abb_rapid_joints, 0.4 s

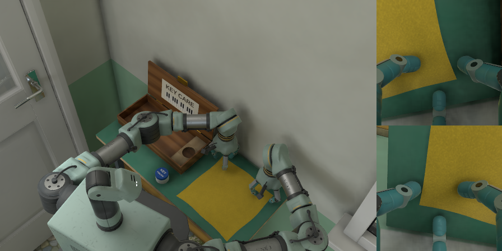R joints 72 48 -70 100 -143 122 127, 505 -287 16, 0 0 -100, 51 86 0, 50, tips 0 -33 147, 28 17 147, -28 17 147. L joints 83 -7 -82 56 -138 113 114, 561 -87 17, 0 0 -100, 1 100 0, 50, tips 0 33 147, 29 -17 147, -29 -17 147. Torso joints 265. Base. Camera -295 -426 1369, 54 31 -78, 49 -87 -1
T_ROB_R: MoveAbsJ [72.4,48.4,-69.9,99.6,-142.8,121.8,126.8], vmax, fine, tool0;
T_ROB_R: g_MoveTo 49.7;
T_ROB_R: Set_thumb [0.0,-32.9,146.7];
T_ROB_R: Set_index [28.2,16.7,146.8];
T_ROB_R: Set_middle [-28.2,16.7,146.8];
T_ROB_L: MoveAbsJ [82.6,-6.5,-82.3,55.7,-138.1,112.9,113.9], vmax, fine, tool0;
T_ROB_L: g_MoveTo 50.2;
T_ROB_L: Set_thumb [0.0,32.8,146.6];
T_ROB_L: Set_index [28.7,-16.6,146.6];
T_ROB_L: Set_middle [-28.8,-16.6,146.6];
Set_torso [265.1];
Set_base [0.0,0.0,0.0];

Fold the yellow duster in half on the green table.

T_ROB_R: MoveAbsJ [71.4,48.5,-69.8,98.9,-142.8,120.8,126.5], vmax, fine, tool0;
T_ROB_R: g_MoveTo 50.3;
T_ROB_R: Set_index [28.5,16.9,146.9];
T_ROB_R: Set_middle [-28.5,16.9,146.9];
T_ROB_L: MoveAbsJ [81.8,-7.5,-82.5,53.8,-138.2,112.0,113.6], vmax, fine, tool0;
T_ROB_L: Set_thumb [0.0,32.6,146.7];
T_ROB_L: Set_index [28.5,-16.7,146.8];
T_ROB_L: Set_middle [-28.5,-16.7,146.8];
Set_base [0.0,0.1,0.0];
